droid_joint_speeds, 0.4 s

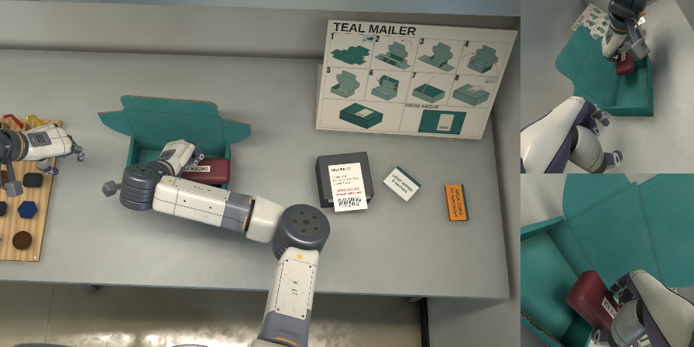R joints 65 13 -80 96 22 -109 58, 561 -51 956, 0 -47 -88, 100 2 -1, 36, tips 14 11 124, 15 78 125, 6 45 62, -10 43 56, -22 42 51. L joints 72 60 -75 102 95 -57 -21, 547 219 1004, -1 -1 -100, -53 85 0, 29, tips 15 -17 124, 15 -77 125, 6 -44 74, -10 -40 66, -22 -39 59. Torso joints 744. Base. Camera 104 -216 2201, 34 1 -94, 4 -100 0

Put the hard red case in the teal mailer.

[-0.13, -0.40, -0.12, -0.73, -0.15, 0.28, 0.13, 0.78, 0.000, 0.000, 0.000, 0.000, 0.000, 0.000, 0.000, 0.000, 0.000, 0.000, 0.000, 0.000, 0.000, 0.000, 0.000, 0.01, 0.00, 0.00, 0.01, 0.00, -0.01, 0.01, 0.70, 0.000, 0.000, 0.000, 0.000, 0.000, 0.000, 0.000, 0.000, 0.000, 0.000, 0.000, 0.000, 0.000, 0.000, 0.000, -0.004, 0.000, 0.000, 0.000]
